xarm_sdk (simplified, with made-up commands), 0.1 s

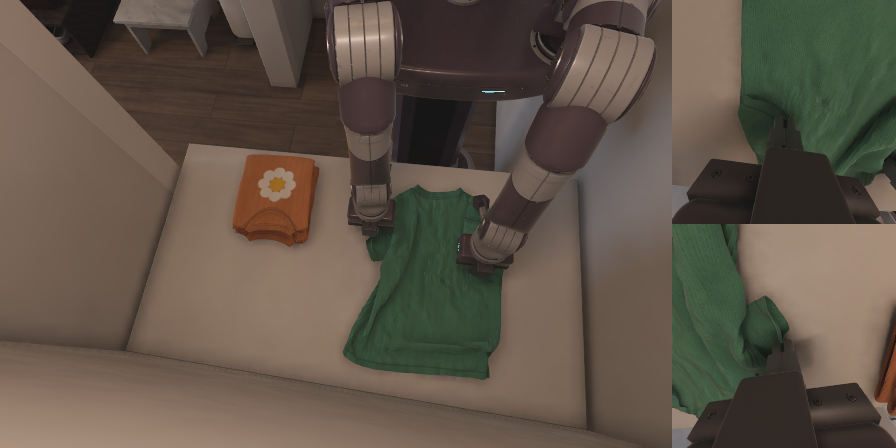R 371 -134 24, 1 0 -100, 1 -100 0, 3. L 433 87 43, 0 0 -100, 0 -100 0, 4. Base. Camera 677 -88 916, -32 -14 -94, -15 98 -9
right.set_servo_cartesian([370.6, -134.4, 23.7, -180.0, -0.4, 0.3])
right.set_gripper_position(30)
left.set_servo_cartesian([432.8, 86.7, 43.3, 179.9, 0.0, 0.2])
left.set_gripper_position(34)
base.move(0.0, 0.0, 0.0)

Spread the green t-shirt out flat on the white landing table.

right.set_servo_cartesian([370.8, -137.9, 27.1, -180.0, -0.4, 0.3])
right.set_gripper_position(40)
left.set_servo_cartesian([430.1, 90.5, 52.3, 180.0, 0.0, 0.2])
left.set_gripper_position(42)
base.move(-0.1, -0.1, 0.0)
